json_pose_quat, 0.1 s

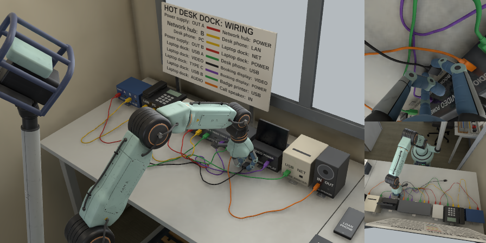R 589 -130 17, 12 0 -99, 99 3 12, 33, tips 0 28 102, 20 11 146, -20 11 147. Base. Camera -504 -883 1179, 59 56 -58, 65 -76 -7
{"arm": {"position": [0.589, -0.130, 0.017], "rotation": [0.045, 0.695, 0.716, 0.041], "gripper": 0.033, "thumb": [0.000, 0.028, 0.102], "index": [0.020, 0.011, 0.146], "middle": [-0.020, 0.011, 0.147]}, "base": [0.000, 0.000, 0.000]}

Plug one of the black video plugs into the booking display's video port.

{"arm": {"position": [0.589, -0.130, 0.015], "middle": [-0.020, 0.012, 0.147]}}
